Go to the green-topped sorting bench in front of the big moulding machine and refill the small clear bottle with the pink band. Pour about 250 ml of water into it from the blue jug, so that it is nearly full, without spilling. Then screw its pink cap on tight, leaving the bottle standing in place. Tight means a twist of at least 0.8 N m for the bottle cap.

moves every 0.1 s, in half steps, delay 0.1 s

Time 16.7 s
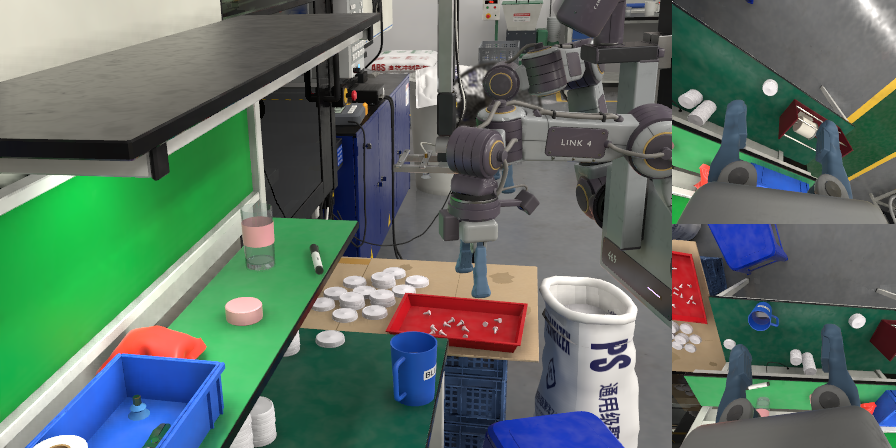C520 R572607590500600500512500401072e614560629 L545615500500600500512500401072e608568510

hold
hold
hold
R479508496495504504500
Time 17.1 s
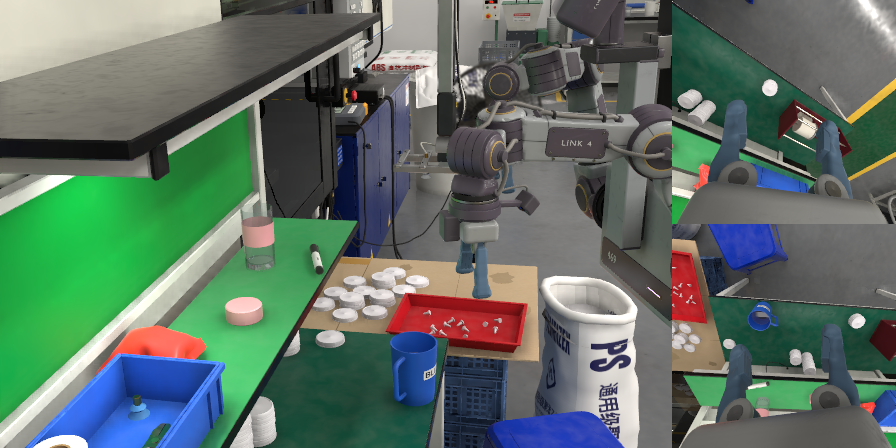C520 R572607591500600500512500401072e614560629 L545615500500600500512500401072e608568511

R457516491491510507500e471510521
R425528483483518514500e449520533
R400534475474524518500
R377540465463532522500
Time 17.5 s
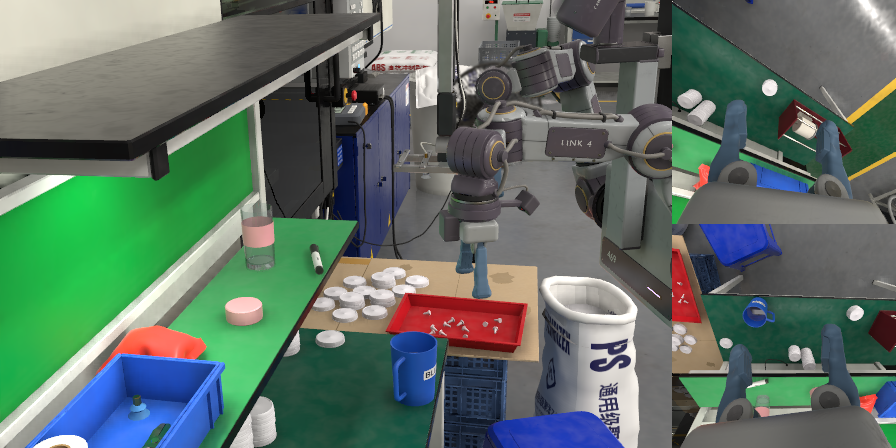C520 R565610589496600496507496400072e610561632 L545615500500600500512500401072e608568511

R362542459453542525500
R357542456443552522500
R360536456437558520500
R368528462431560517500
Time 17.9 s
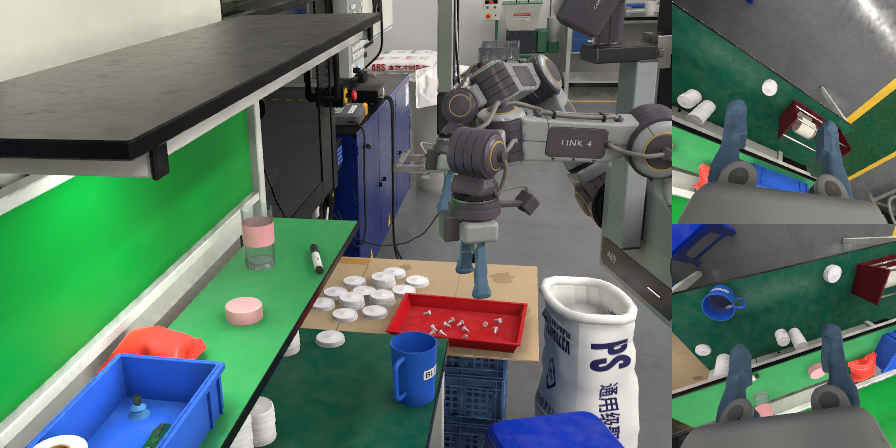C520 R543618582481595474486471405072e595570639 L545615500500600500512500401072e607568511

R375520472430560512500
R385514484429560508500
R393510494428560503500
R400506506427560502500
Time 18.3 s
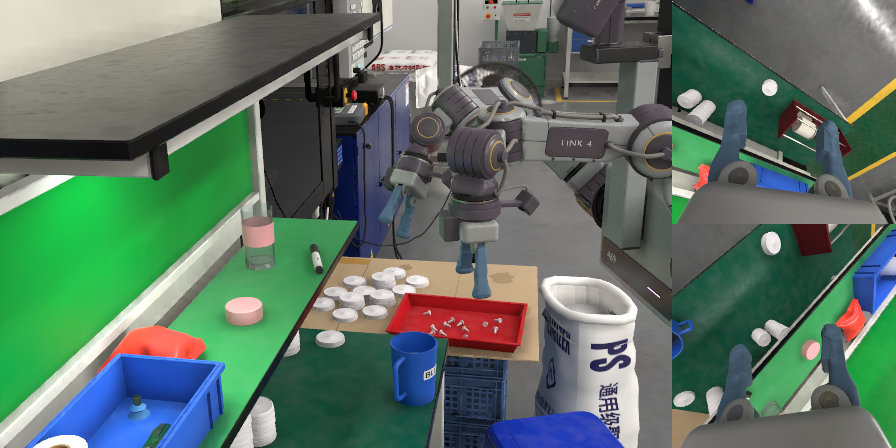C520 R523622577463580452462440430072e584583646 L545615500500600500512500401072e608568511

R404504518428560499500
R408504530428560496500
R413506541428558496500
R419508552428558496500
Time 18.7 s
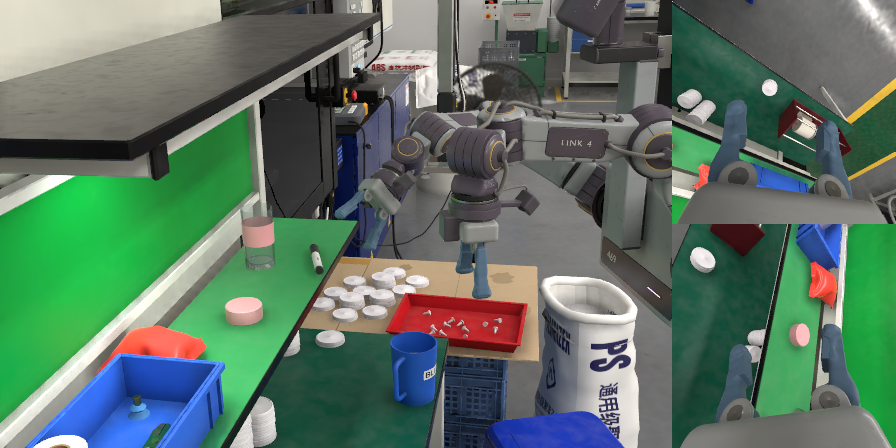C520 R503623578441553439442420485072e579595653 L545615500500600500512500401072e607568511

R424510566427558495500e494576538
R430512576427556495500
R435516588427556495500
R443518599426556497500
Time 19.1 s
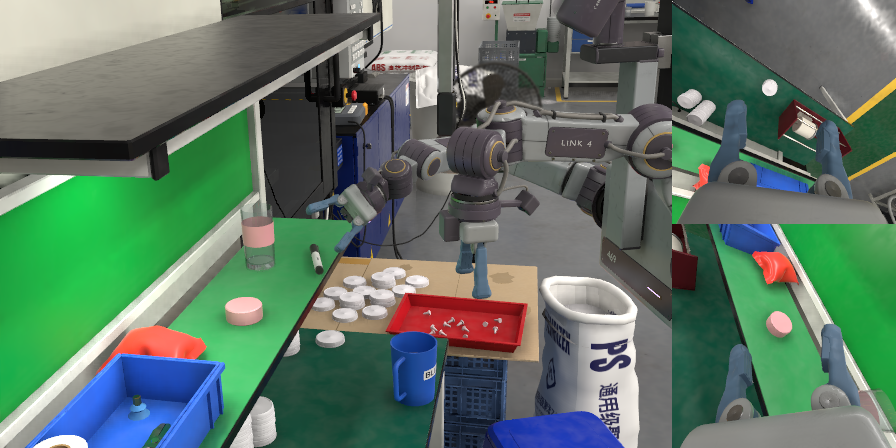C520 R489625589422530445444428540072e577608659 L545615500500600500512500401072e607568511

R450522607426556497500
R460528616426556500500
R469530622427554502500
R478532620434550504500
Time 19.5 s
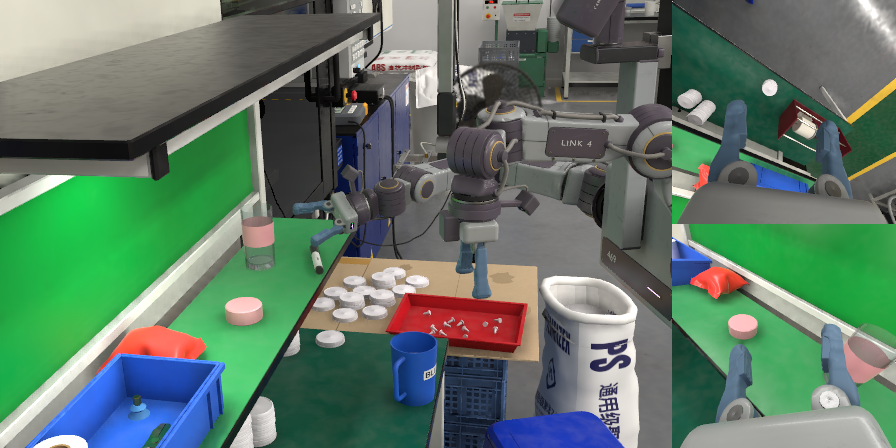C520 R480628604409514462460453578072e579618664 L545615500500600500512500401072e607568511

R485530612441546503500
R490524590453536505500
R494518566465528505500
R497510538480516503500
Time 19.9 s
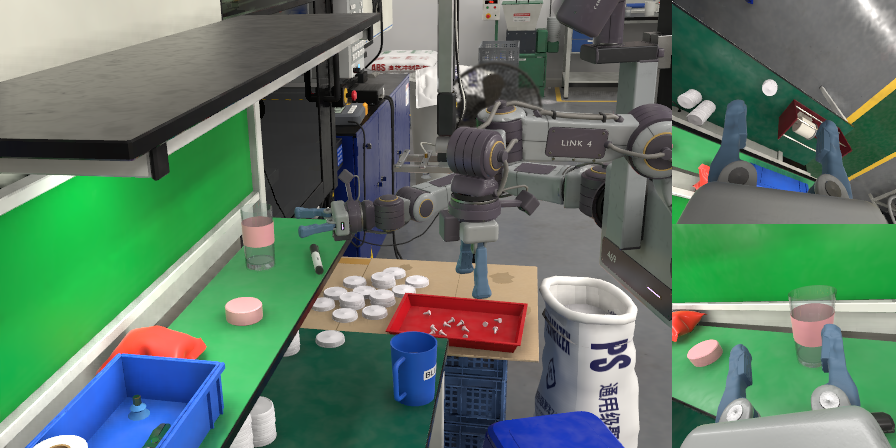C520 R477633625401503487487488598072e581625668 L545615500500600500512500401072e607568511

hold
hold
hold
hold
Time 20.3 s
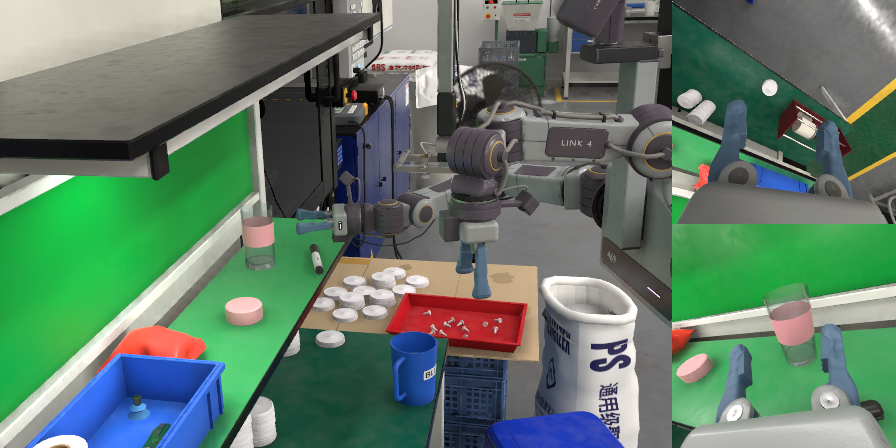C520 R476635631400500496496500600072e582626668 L545615500500600500512500401072e607568511

R483506501 L501518507505506496460
R467512503 L501540517508512491460
R445520505 L500568528513520484460
R435522506 L499590537519526479460
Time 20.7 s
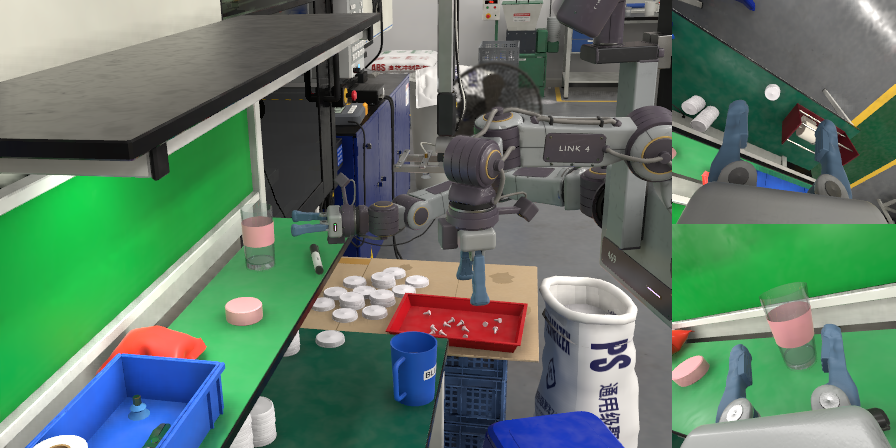C520 R472636632400500496496500600072e580627666 L545619502503600503507503400065e607569509

R431518504 L503612549527532476462
R434512501 L508624558533534474500
R439506500 L519628569541532475500
R440502499 L527624576548528477500
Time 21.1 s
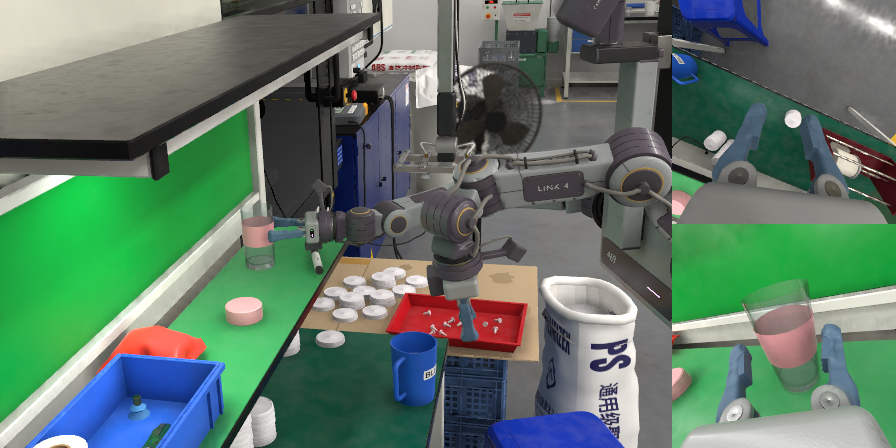C520 R460639632400500496496500600072e573629656 L546639511520597516490519402030e600575504

R448498498 L536612581554520478500
R456492497500502500460 L541600583558512479500
R473498498500502500460 L546590589565502476500
R489502499500502500460 L551582595572492475500
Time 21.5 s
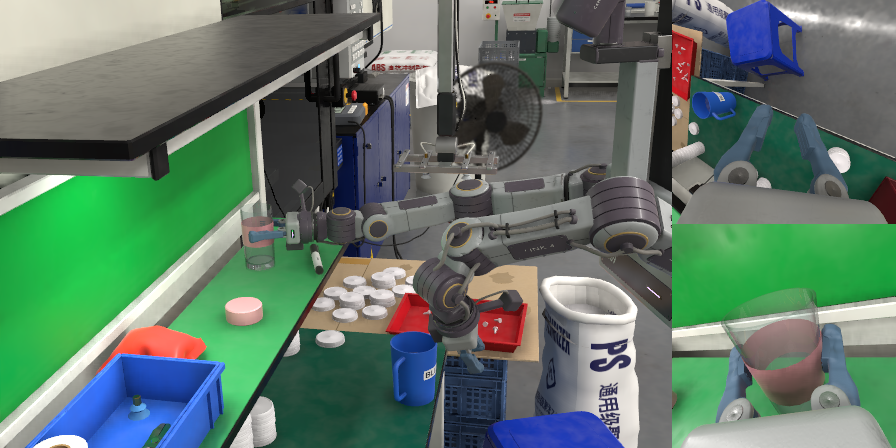C520 R451639632400500496496500600072e567631639 L552659526537583542483550415023e592589493

R497496500 L552566594577482472500
R500484500 L548550589577472472500
R508466501e509484569 L537532575573462470500
R522452503 L527520563569456468500
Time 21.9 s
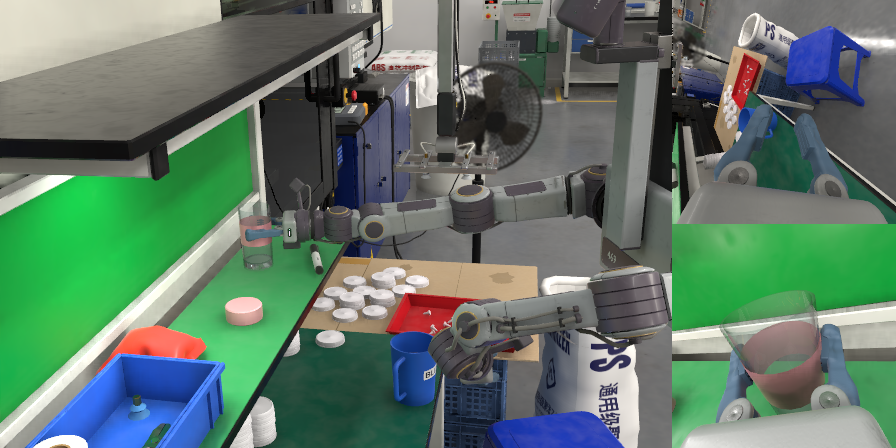C520 R450637632400500497497500600070e566631631 L561671543542549576503583445023e590612477

R549442504500498500500 L516512549564452464500
R578442504 L507510538561448461500
R599444505500492500500 L499508524557444459500
R610442507500486500500 L490508513553442458500
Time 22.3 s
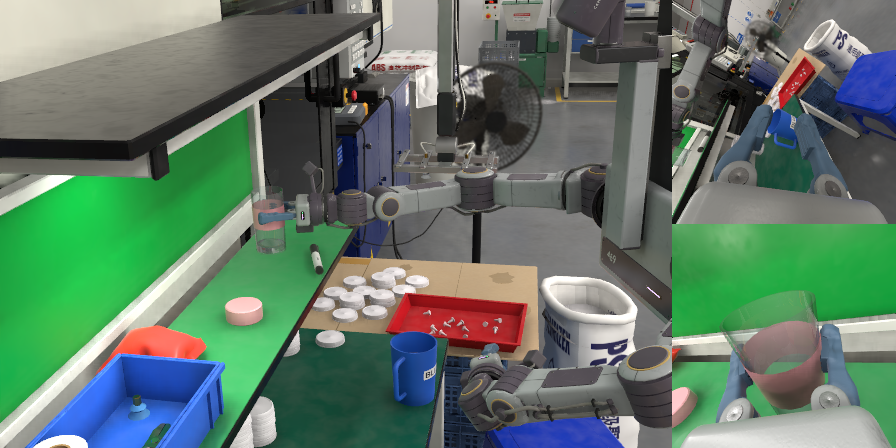C520 R460628632400500497497500600070e571628652 L564673552523508597532593484023e599637467

R616444510500478500500 L483510501549440456500e591608492
R617446512500472500500 L478514489548438454500
R618464513500466500500 L477520477545436454500
R622488512500462500500 L475528469541436452500
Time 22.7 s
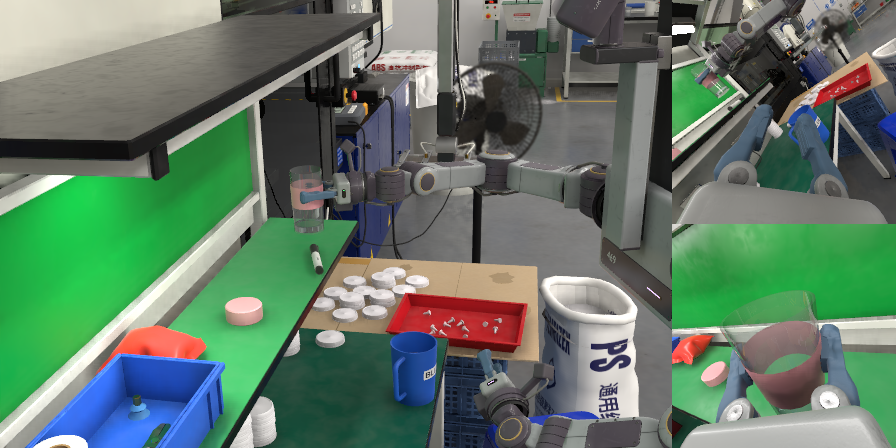C520 R480619634401500484484500599070e586624672 L561675552486478597554580526023e614656465

R621520514500462500500 L475534459540434450500
R618544513500464500500 L477540452540434450500
R605564513500468500500 L482548443537434450500
R590576510500470500500 L486556434535434451500
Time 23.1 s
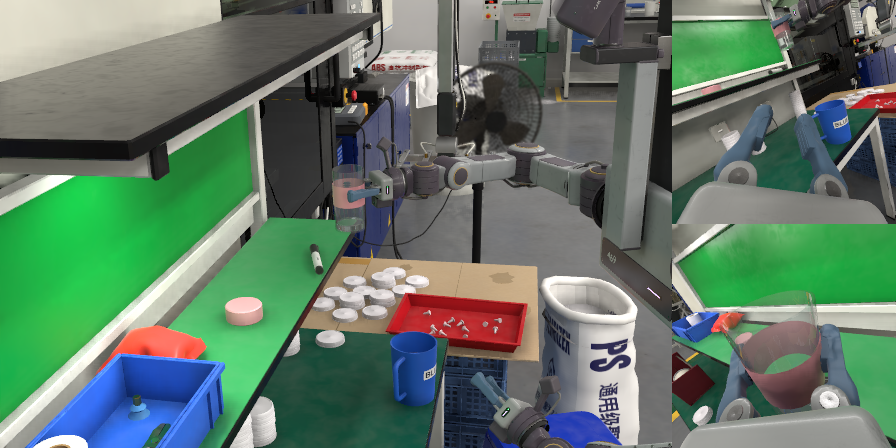C520 R502622637407500464464500593070e605624685 L557681545444468576557552564023e628667468

R573576508500476500500 L491562425533432451500
R559570507500480500500 L496566421531430452500e574538538
R545556505500486500500 L508570417529430453500e573534544
R534544504499488498500 L521576414528428455500
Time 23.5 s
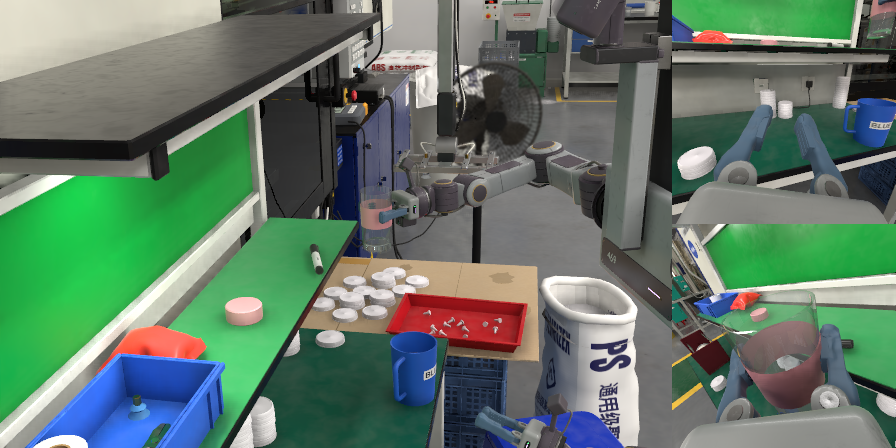C520 R515635638413500451451499587070e617624689 L555691532412478541537523590023e640674472

R520528502 L529574415525432457500
R510514503 L532568421520438461500
L527556435518448468500
L521542450514460476500
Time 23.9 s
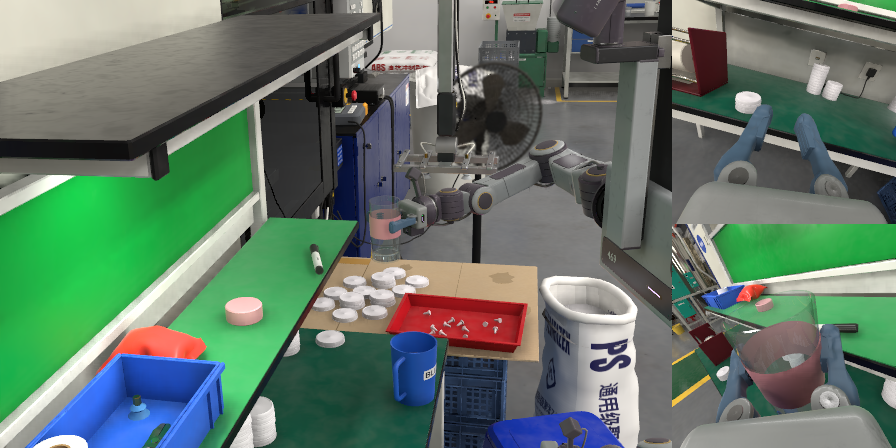C520 R518640639415501448448500585070e620624689 L560704517400499503503505600023e651678479

L513528469509472485500
L508514484
L503506495502494496500
hold
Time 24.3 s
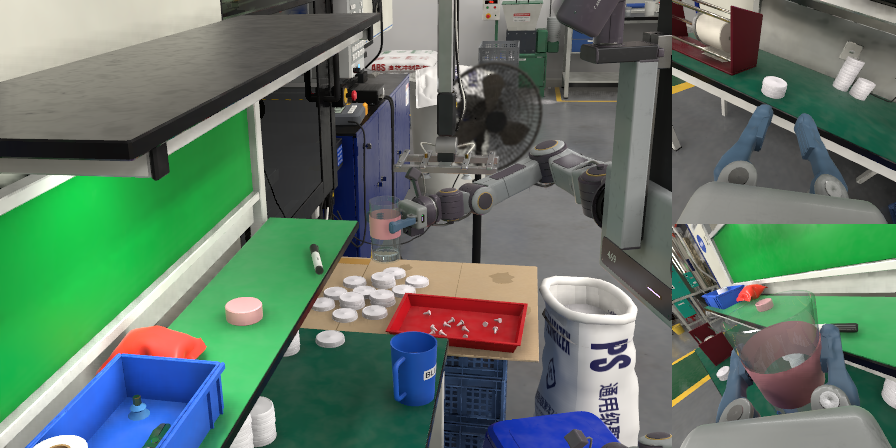C520 R518640639415501448448500585070e620624689 L562708512401508488487500599023e654680484

hold
hold
R500500500 B500499496
B500498487
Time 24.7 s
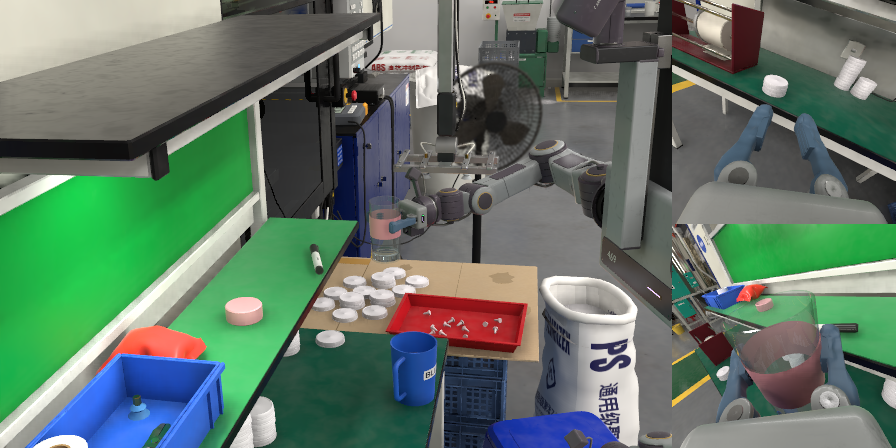C520 R518640639415501448448500585070e620624689 L563709512401509487487500599023e654680484

B500496475
L500500503 B500493463
B499491452
B498490442
